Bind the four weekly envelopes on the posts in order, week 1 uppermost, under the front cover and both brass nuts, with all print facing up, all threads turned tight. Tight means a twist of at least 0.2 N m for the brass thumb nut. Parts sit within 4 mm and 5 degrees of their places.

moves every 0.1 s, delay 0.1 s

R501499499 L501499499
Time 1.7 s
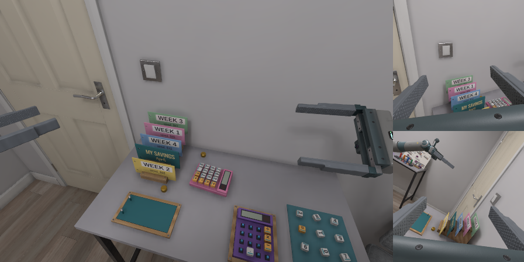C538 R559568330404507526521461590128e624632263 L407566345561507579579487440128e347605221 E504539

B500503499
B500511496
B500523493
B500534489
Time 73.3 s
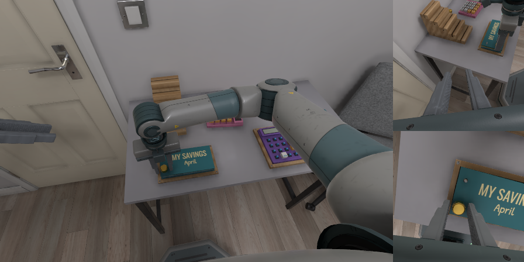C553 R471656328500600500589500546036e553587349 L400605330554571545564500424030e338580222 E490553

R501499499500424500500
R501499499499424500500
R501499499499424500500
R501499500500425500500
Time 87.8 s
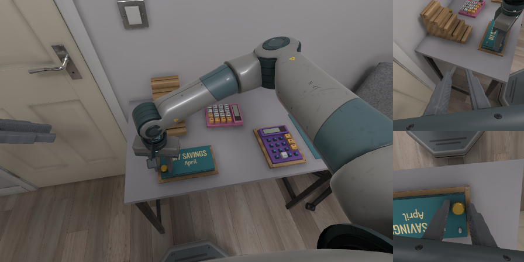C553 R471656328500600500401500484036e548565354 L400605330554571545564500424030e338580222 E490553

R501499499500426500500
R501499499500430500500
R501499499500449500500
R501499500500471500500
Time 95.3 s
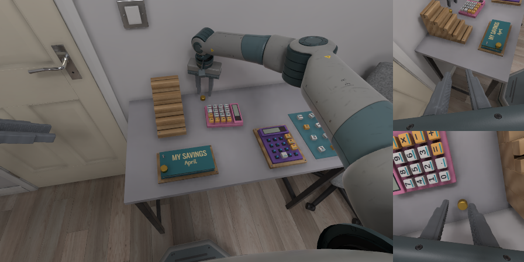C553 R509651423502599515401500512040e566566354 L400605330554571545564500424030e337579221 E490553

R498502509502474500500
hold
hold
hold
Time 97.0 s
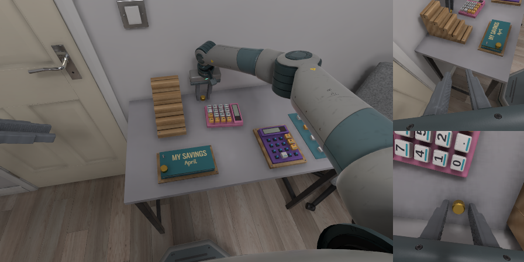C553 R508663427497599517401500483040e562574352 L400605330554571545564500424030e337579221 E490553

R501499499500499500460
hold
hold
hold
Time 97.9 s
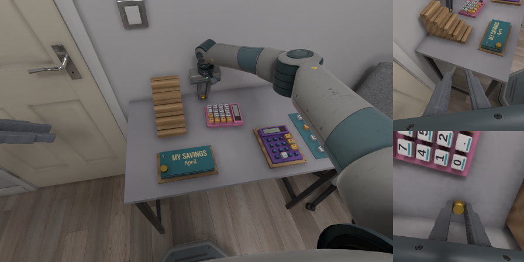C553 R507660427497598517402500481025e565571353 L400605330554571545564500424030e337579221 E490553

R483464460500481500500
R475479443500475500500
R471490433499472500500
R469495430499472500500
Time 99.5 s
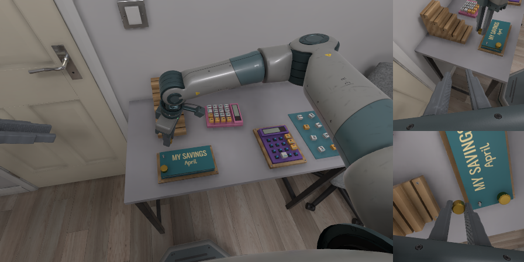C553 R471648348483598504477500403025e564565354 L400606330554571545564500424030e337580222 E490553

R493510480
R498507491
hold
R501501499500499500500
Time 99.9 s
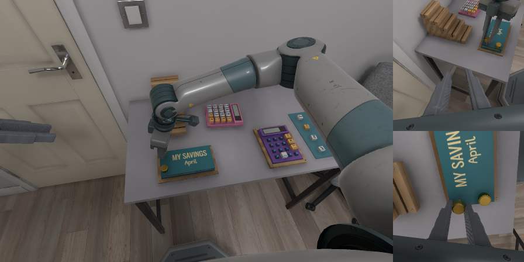C553 R469651341483599503486500401025e562567354 L400605330554571545564500424030e338580222 E490553

hold
hold
hold
R501500499
R501502499
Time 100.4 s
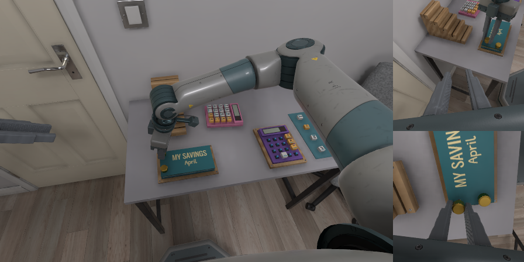C553 R468652341483599502487500401025e562567354 L400605330554571545564500424030e337580222 E490553

R501505499
R501508499
R501508499
R501507499
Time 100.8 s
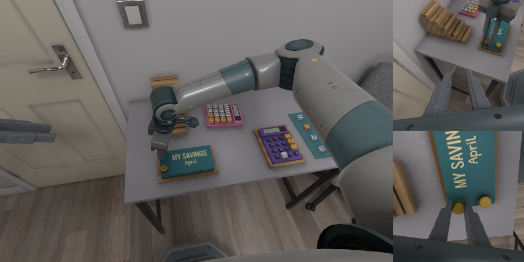C553 R468653341483599502487500401025e562568354 L400605330554571545564500424030e337580222 E490553

hold
hold
hold
R501500499500500501511
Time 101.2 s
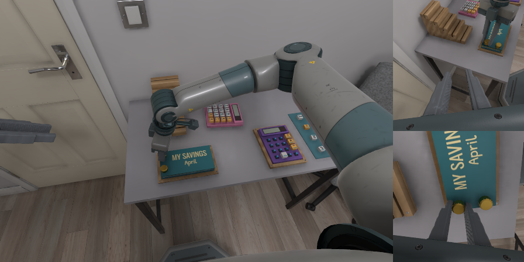C553 R468655341483599502487500401025e561569354 L400605330554571545564500424030e337580222 E490553

hold
hold
R501499500500500500500
hold
R501499500500500498500
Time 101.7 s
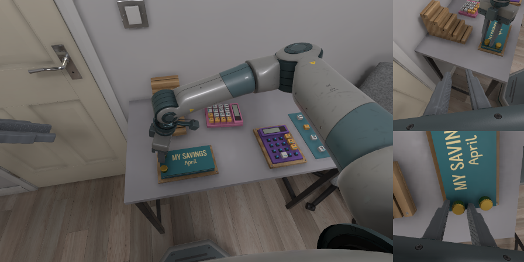C553 R468655341483598502487500401036e562569353 L400605330554571545564500424030e337580222 E490553

R501499499499500495500
R501499499499500491500
R502499499498500487500
R501499499499500488500
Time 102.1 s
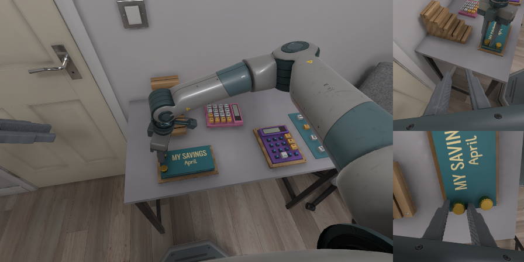C553 R468655341489599501487500401036e556568354 L400605330554571545564500424030e337580222 E490553

R502498499499500490500
hold
hold
R501499499500500499500
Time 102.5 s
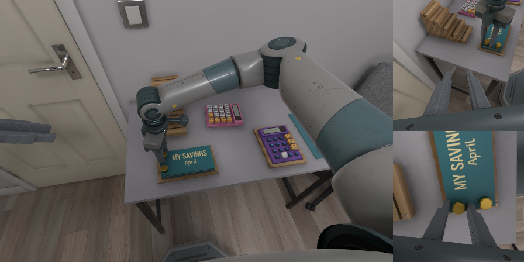C553 R469655341499600500487500401036e551566354 L401605330554571545564500424030e338580222 E490553

hold
hold
hold
R501500499500508500464
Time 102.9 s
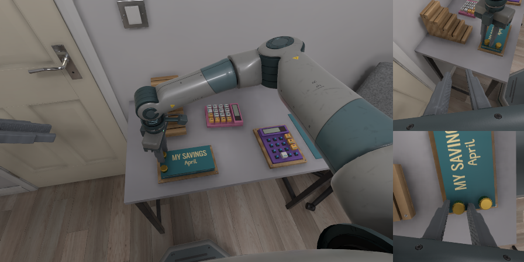C553 R469655341500600500487500401036e550566354 L400605330554571545564500424030e337580222 E490553

R502500499500518500500
R502500499500537500500
R502499499500555500500
R501499499500567500500
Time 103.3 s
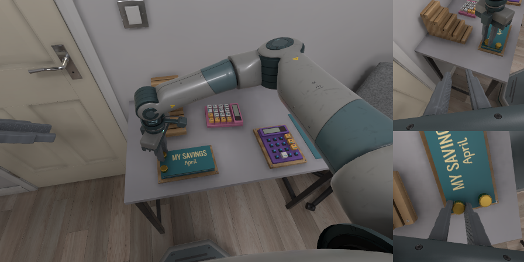C553 R469655341500600500464500407025e551568354 L400605330554571545564500424030e338580222 E490553

R501499500500573500500
R501499499500575500500
R501499499500576500500
R501499499500576500500
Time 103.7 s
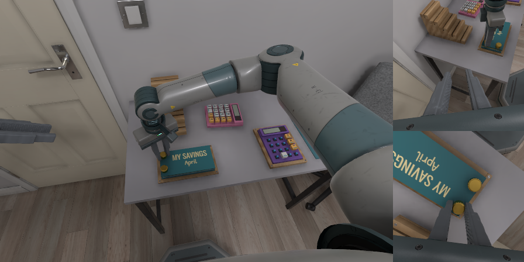C553 R469655341500600500408500460025e552572353 L400605330554571545564500424030e338580222 E490553

R501499499500575500500
R501500499500575500500
R501500499500575500500
R500499499500576500500
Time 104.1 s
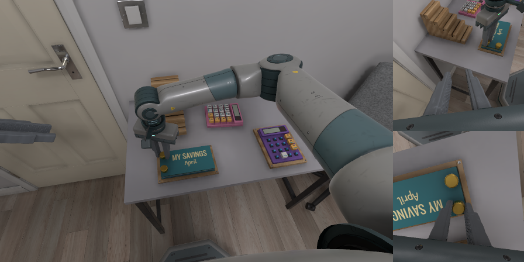C553 R469655341500600500409500541025e553578352 L400605330554571545564500424030e338580222 E490553

R500499499500576500500
R500499499500576500500
R501499499500575500500
R501500499500575500500
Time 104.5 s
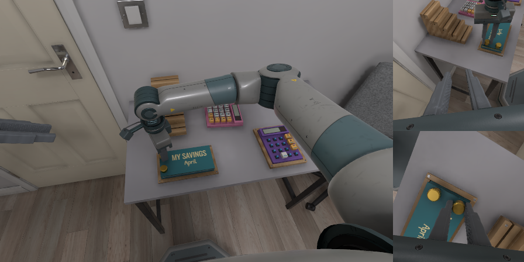C553 R469655341501600500469500595025e553584350 L400605330554571545564500424030e337580222 E490553

R501500499500576500500
R501499500501576500500
R501499500501576500500
R501499500501575500500
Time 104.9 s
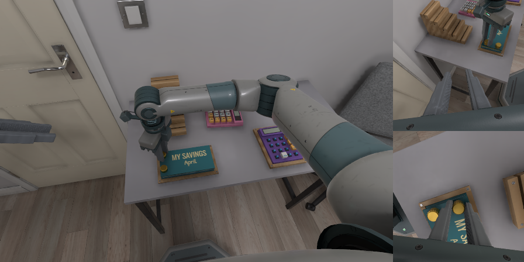C553 R469655341500600499550500587025e553590347 L400605330554571545564500424030e337580222 E490553

R501500500501575500500
R501500500500576500500
R501500500500576500500
R501500500500576500500
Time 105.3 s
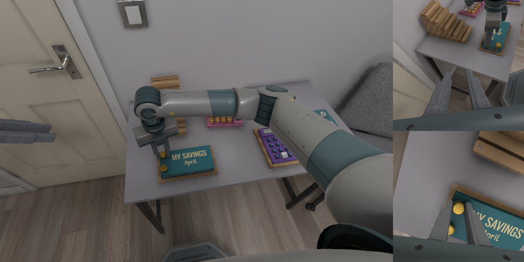C553 R469655341500600500598500521025e553598344 L400605330554571545564500424030e338580222 E490553

R501500500501575500500
R501500500501575500500
R501500500500571500500
R502500499500551500500
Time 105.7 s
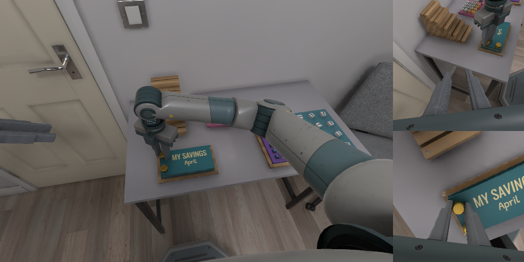C553 R469655341500600500582500442025e552606339 L400605330554571545564500424030e338580222 E490553

R502500499500529500500
hold
hold
hold
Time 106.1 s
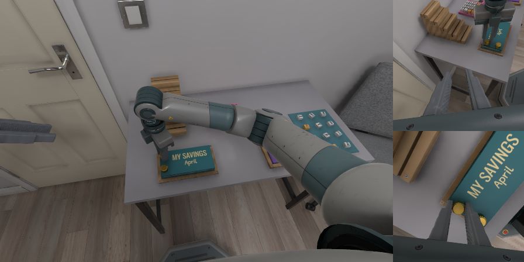C553 R469655341500600500557500418025e551609338 L400605330554571545564500424030e338580222 E490553

hold
R501499499500492500511e500491505
R501499499500482500500e503478513
R501499500500463500500e506461523
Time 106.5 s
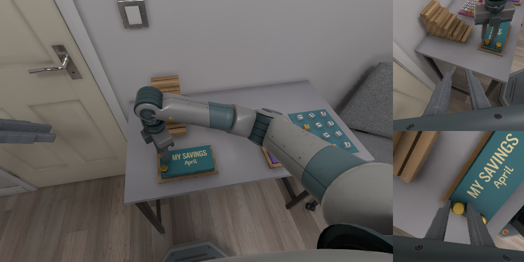C553 R469655341500600500562500422036e552607339 L401605330554571545564500424030e338580222 E490553

R501499500500446500500
R501499500500433500500
R501499499500427500500
R501498499500425501500
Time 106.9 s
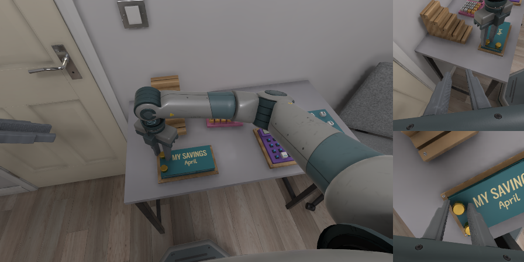C553 R469655341501600500597499476036e553595345 L400605330554571545564500424030e338580222 E490553

R501498499499425501500
R501499499499425500500
R501499499500425500500
R501499499500424500500
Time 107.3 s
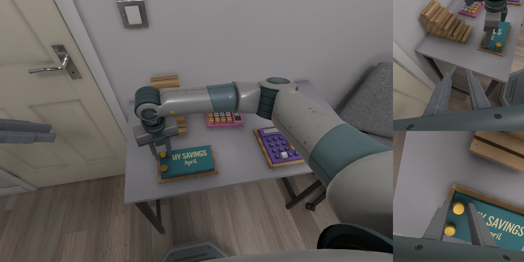C553 R469655341501600500583500555036e553588348 L400605330554571545564500424030e337580222 E490553

R501499499500424501500
R501499499499424500500
R501499500500425500500
R501498499500425500500
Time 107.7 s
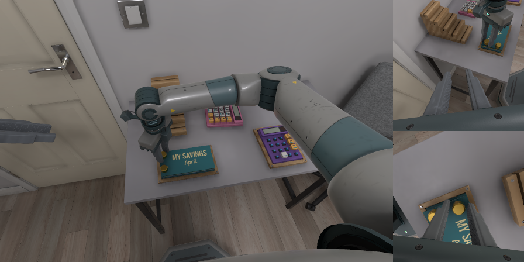C553 R469655341500600500515500599036e553581351 L400605330554571545564500424030e338580222 E490553

R501498499500425500500
R501499499499425500500
R501499499499424500500
R501499499499424500500
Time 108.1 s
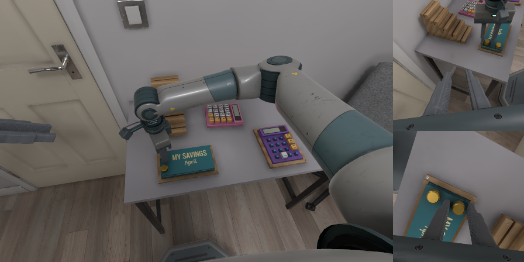C553 R469655341501600500437500578036e552575352 L400605330554571545564500424030e338580222 E490553

R501499500500424501500e497480504
R501499499500425501500
R501499500500425501500
R501499499500425500500
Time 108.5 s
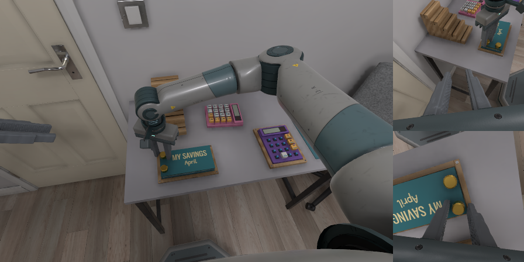C553 R469655341500600500400500505036e551570353 L400605330554571545564500424030e338580222 E490553

R501498499500424500500
R501499499500424500500
R501499499500425500500
R501499500500426500500
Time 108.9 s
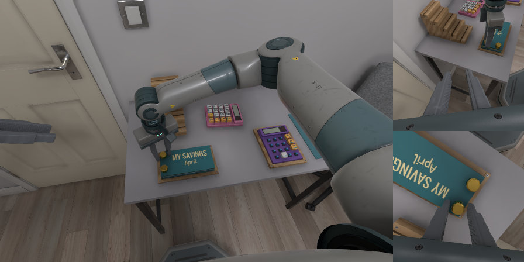C553 R469655341500600500429500430036e550565354 L400605330554571545564500424030e338580222 E490553

R501499499500430500500
R501499500500449500500
R501499499500470500500
R501499499
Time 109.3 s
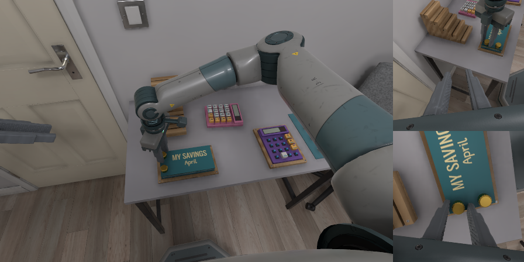C553 R469655341500600500484500401036e549563354 L400605330554571545564500424030e338580222 E490553

hold
hold
hold
R501499499500508500464
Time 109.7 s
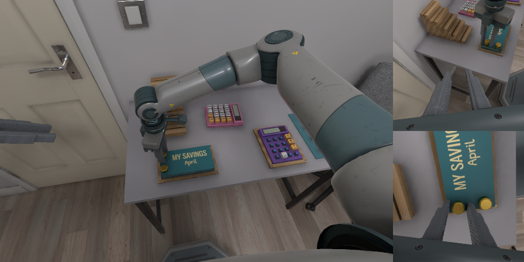C553 R469655341500600500488500401036e549563354 L400605330554571545564500424030e338580222 E490553

R501499499500519500500
R501499499501538500500
R501499499501555500500
R501499499500567500500
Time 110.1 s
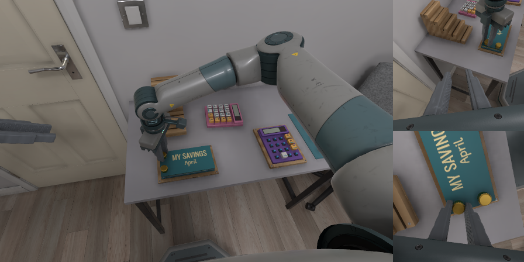C553 R469655341500600500464500407025e549563354 L400605330554571545564500424030e338580222 E490553

R501499500500573500500
R501499500500575500500
R501499500500575500500
R501499499500575500500
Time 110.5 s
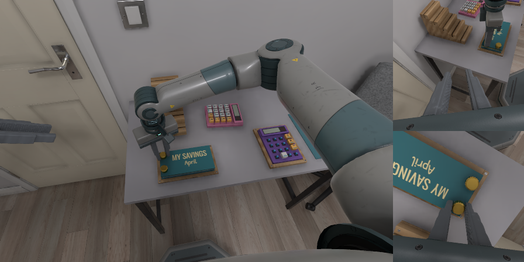C553 R469655341500600500405500470025e551568353 L400605330554571545564500424030e337580222 E490553

R501499499501575500500
R501499499501576500500
R501499499500576500500
R501499499500576500500
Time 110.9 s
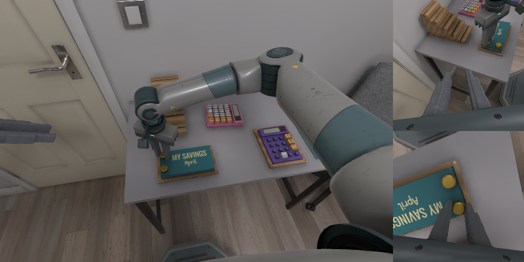C553 R469655341500600500414500550025e552573352 L400605330554571545564500424030e338580222 E490553

R501499499500576500500
R501499499500576500500e500515496
R501499499500575500500
R501499499500575500500
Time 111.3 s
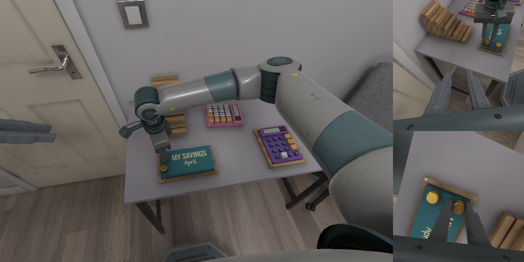C553 R469655341500600500480500598025e553578351 L400605330554571545564500424030e338580222 E490553

R501499499500575500500
R501499499500576500500
R501499499500576500500
R501499499500576500500
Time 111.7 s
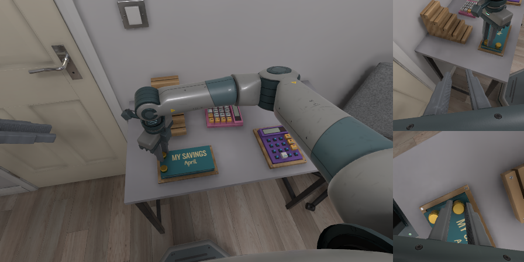C553 R469656341500600500559500581025e553584349 L400606330554571545564500424030e338580222 E490553

R501499499500575500500
R501499500501575500500
R501499500501575500500
R501499500501576500500
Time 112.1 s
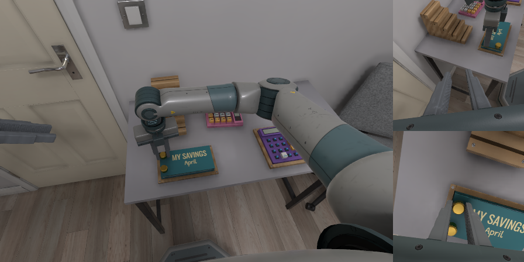C553 R469656341500600500599500511025e554592347 L400606330554571545564500424030e338580222 E490553

R501499500500576500500
R501499500500575500500
R501499500500571500500
R501499499500551500500
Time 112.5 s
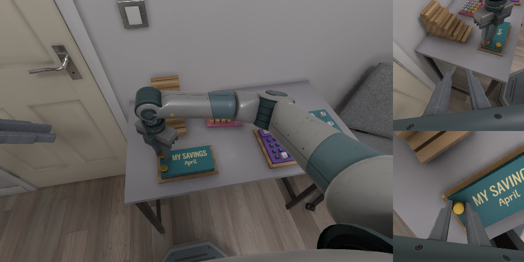C553 R469656341500600500582500442025e553597344 L400606330554571545564500424030e338580222 E490553

R501499499500529500500
hold
hold
R501499499500501500500
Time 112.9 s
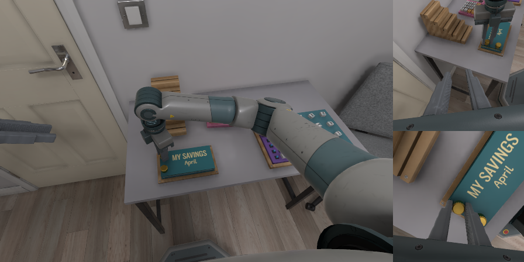C553 R469656341500600500557500418025e553602342 L400606330554571545564500424030e338580222 E490553

hold
hold
R501499499500492500511
R501499499500482500500
R501499500500463500500
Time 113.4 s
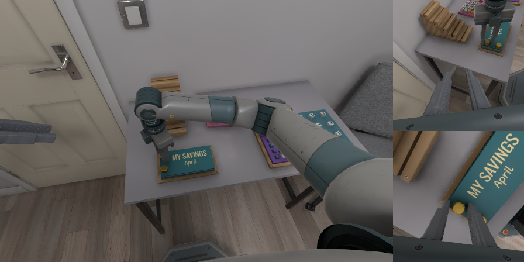C553 R469656341500600500562500422036e553601342 L400606330554571545564500424030e338580222 E490553

R501499500500446500500
R501499499500433500500
R501499499500427500500
R501499499500425500500
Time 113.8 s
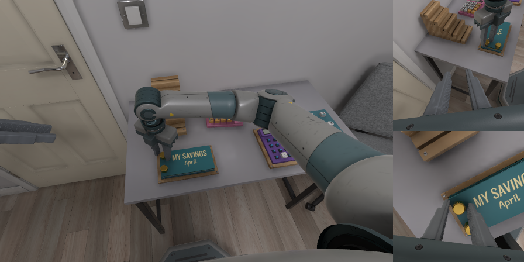C553 R469656341500600500594500466036e553597345 L400606330554571545564500424030e338580222 E490553

R501499499500425501500
R501499499500425501500
R502499499499425500500
R502499499500424500500
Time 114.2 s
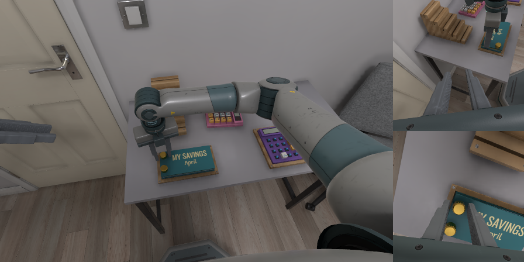C553 R469656341500600500583500555036e553588348 L400606330554571545564500424030e338580222 E490553

R501499500500424500500
R501499499500424500500
R501499500500425500500
R501499499499425500500
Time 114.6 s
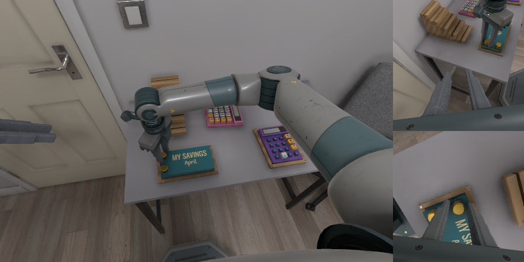C553 R469656341501600500515499599036e553581351 L400606330554571545564500424030e338580222 E490553

R501498499499425500500
R501499499499424500500
R501499499500424501500
R501499499500424501500
